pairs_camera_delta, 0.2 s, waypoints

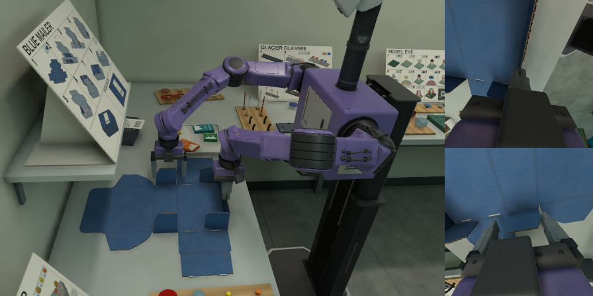R -189 88 1289, -7 83 55, -99 0 -13, 92. L 11 152 1181, -9 84 54, 99 0 15, 2. Base. Camera 1661, 8 -84 -54

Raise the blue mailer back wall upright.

R: position x=+12 y=-3 z=+1 rotation rx=-0.2 ry=-0.5 rz=+0.1 | L: position x=-1 y=+7 z=+5 rotation rx=+0.3 ry=+0.5 rz=-0.1 grip=-2 | base forward=+0 left=+0 turn_left=+0.0
